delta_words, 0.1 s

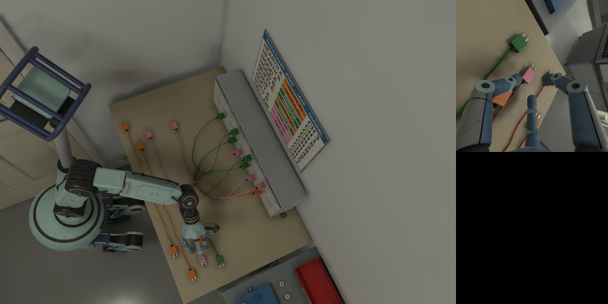R 5 1430 129, 20 71 -67, -74 -34 -58, 40, tips 0 -28 147, 24 13 147, -24 14 146. Base. Camera 1478, 8 93 35, 100 -8 0

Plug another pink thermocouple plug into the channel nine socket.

R right 4 down 2 near 6 ccw 1 open 1t500500500i500500499m500500500 B500500500
